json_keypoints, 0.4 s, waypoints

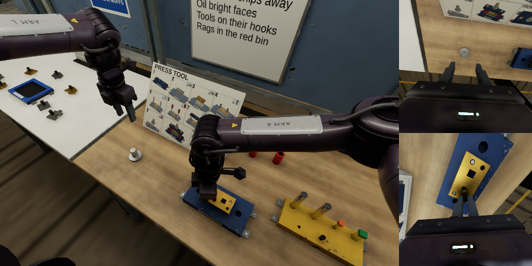R 391 40 75, 0 -1 -100, -98 -18 0, 10. L 553 349 221, 0 0 -100, -34 -94 0, 49. Base. Camera 134 16 665, 65 12 -75, 18 -98 0
{"right": {"points": [391.4, 41.1, 195.3, 406.4, 43.2, 75.3, 376.5, 37.7, 75.3]}, "left": {"points": [553.4, 348.8, 341.4, 541.5, 316.2, 221.4, 564.9, 381.3, 221.3]}, "base": [0.0, 0.0, 0.000]}

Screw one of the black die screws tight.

{"right": {"points": [391.4, 42.2, 195.7, 398.4, 35.3, 75.7, 383.5, 49.1, 75.8]}, "left": {"points": [553.4, 349.0, 342.4, 541.6, 316.5, 222.5, 565.0, 381.5, 222.4]}, "base": [0.1, -0.1, 0.000]}
